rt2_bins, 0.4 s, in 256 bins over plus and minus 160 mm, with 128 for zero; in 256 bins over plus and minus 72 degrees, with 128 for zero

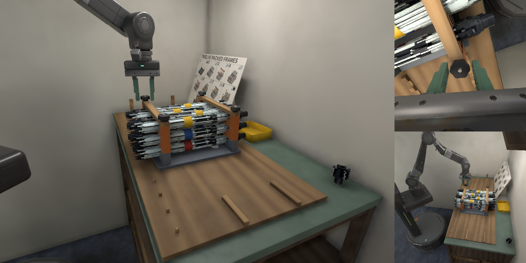R 491 -286 167, 0 0 -100, -49 87 0, 39. Base. Camera -151 -734 343, 87 34 -37, 37 -93 1

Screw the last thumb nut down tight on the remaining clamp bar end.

0 128 128 128 128 127 217 165 128 128 128
